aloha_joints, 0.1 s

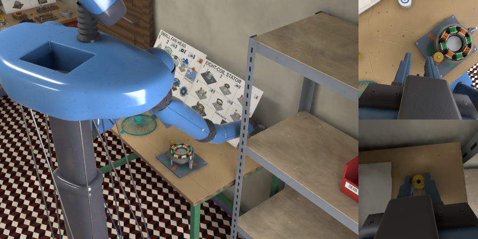R joints 18 36 39 2 -33 -3, 733 -427 21, 64 -19 -74, -29 -96 0, 26. L joints -18 8 106 25 -91 -45, 495 -19 136, 20 -51 -84, -93 -36 0, 30. Torso joints 717. Base. Camera -1036 -933 1403, 71 40 -57, 49 -87 0
[-0.313, 0.135, 1.855, 0.442, -1.597, -0.793, 0.32, 0.319, 0.621, 0.680, 0.037, -0.568, -0.050, 0.28, 0.717, 0.000, 0.000, 0.000]

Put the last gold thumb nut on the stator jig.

[-0.313, 0.135, 1.856, 0.442, -1.597, -0.793, 0.32, 0.319, 0.605, 0.735, 0.035, -0.608, -0.047, 0.00, 0.717, 0.000, 0.000, 0.000]
